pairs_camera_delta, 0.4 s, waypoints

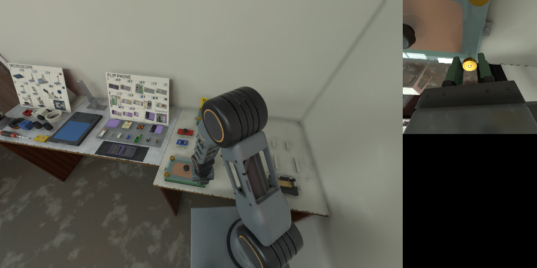R 6 221 755, 0 64 77, 99 -8 7, 32. Base. Camera 1583, 0 -64 -77

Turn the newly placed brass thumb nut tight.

position x=+0 y=+0 z=+0 rotation rx=+0.0 ry=-7.3 rz=-9.0 grip=-14 | base forward=+0 left=+0 turn_left=+0.0
